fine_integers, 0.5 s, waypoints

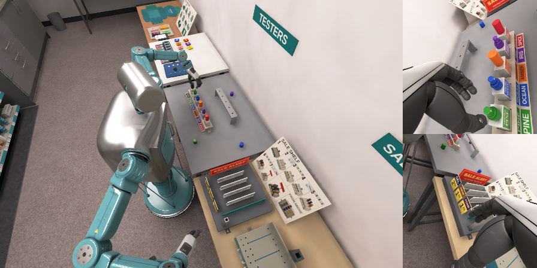R 280 -484 188, 0 0 -100, 51 86 0, 96, tips 15 -12 123, 24 105 124, 4 106 125. L 247 555 164, -1 0 -100, -87 49 1, 38, tips 15 -20 124, 24 -73 125, 6 -73 125. Base. Camera 355 -535 1114, -4 56 -83, 100 4 -2
27979,-48405,18782,8220,30320,-22,9600,1509,-1200,12308,2399,10534,12437,421,10632,12533,24667,55478,16387,15815,-27098,-83,3815,1516,-1995,12412,2399,-7300,12498,610,-7319,12548,0,0,0

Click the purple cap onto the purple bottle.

27993,-48402,18796,8238,30319,-1,9600,1500,-1198,12309,2322,10564,12425,414,10632,12533,24630,55498,12056,18536,-25380,31,1486,1528,-3362,12372,2307,-5971,12513,659,-6178,12514,10,-5,-3
